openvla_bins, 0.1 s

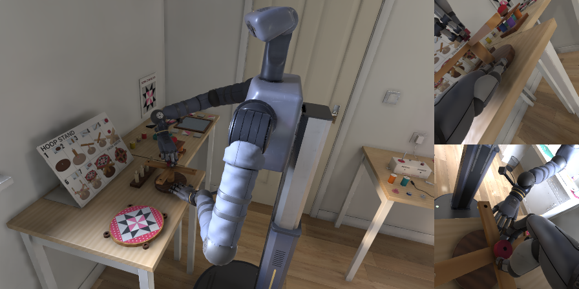R -221 85 1216, -8 87 48, 54 44 -72, 30, tips 14 21 124, 24 66 125, 6 67 125, -10 40 63, -21 39 56. L -144 277 1196, -26 70 66, 52 68 -52, 31, tips 56 -104 74, 27 -145 95, 4 -153 102, -18 -145 97, -40 -124 84. Base. Camera 1650, 8 -88 -48

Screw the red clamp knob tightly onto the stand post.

128 128 129 126 161 146 40 128 128 128 128 128 128 128 128 128 128 128 128 128 128 128 128 128 128 128 128 128 42 128 128 128 128 128 128 128 128 128 128 128 128 128 128 128 128 128 128
